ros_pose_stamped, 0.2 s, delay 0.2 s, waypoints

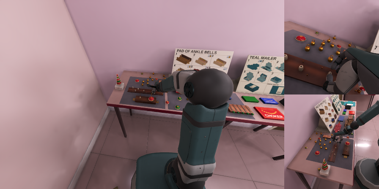R 619 84 13, 18 33 -92, 94 -33 7, 8, tips 17 30 107, 18 64 108, 6 43 74. Base. Camera 21 173 579, 70 0 -71, 0 -100 0
pose: {position: {x: 0.6192, y: 0.0839, z: 0.0128}, orientation: {x: -0.796, y: -0.573, z: -0.175, w: 0.083}}
gripper: {position: 0.0082}
thumb: {thumb_x: 0.0172, thumb_y: 0.0304, thumb_z: 0.1066}
index: {index_x: 0.0179, index_y: 0.0637, index_z: 0.1076}
middle: {middle_x: 0.0062, middle_y: 0.0435, middle_z: 0.0743}
base: {forward: 0.0000, left: 0.0000, turn_left: 0.000}

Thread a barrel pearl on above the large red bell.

pose: {position: {x: 0.6200, y: 0.0853, z: 0.0033}, orientation: {x: -0.796, y: -0.573, z: -0.176, w: 0.083}}
gripper: {position: 0.0069}
thumb: {thumb_x: 0.0171, thumb_y: 0.0304, thumb_z: 0.1058}
index: {index_x: 0.0179, index_y: 0.0638, index_z: 0.1076}
middle: {middle_x: 0.0062, middle_y: 0.0435, middle_z: 0.0744}
